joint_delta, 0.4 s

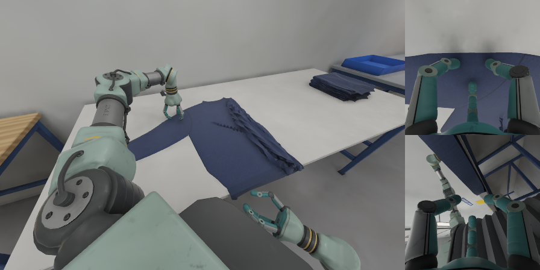R joints 22 35 -51 116 -74 47 -28, 322 48 10, -10 100 0, -86 -8 -50, 50, tips 0 -33 146, 28 17 146, -29 16 146. L joints 102 65 -115 58 -107 97 -8, 489 608 19, 0 0 -100, 86 51 0, 55, tips 0 35 147, 31 -18 147, -30 -18 147. Torso joints 267. Base. Head 41 43. Camera 88 56 487, 55 47 -68, 65 -76 0

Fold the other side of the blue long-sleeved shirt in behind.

R500500500500500500500501t500499500i500500500m500500500 L489499503496506490502500t500500500i500499500m499500500 B500500500
